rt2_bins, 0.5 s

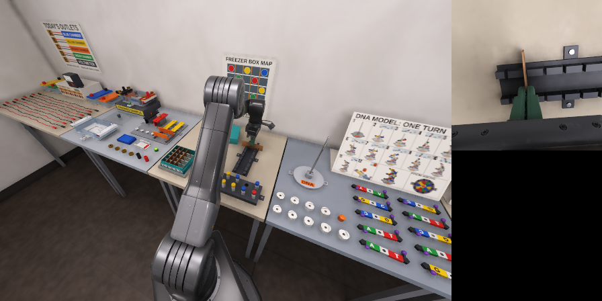R 500 -487 845, 0 0 -100, -65 76 0, 1. Base. Camera -93 -38 1443, 67 -32 -67, -43 -90 0

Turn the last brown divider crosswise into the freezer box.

0 129 134 163 128 128 135 255 128 128 128
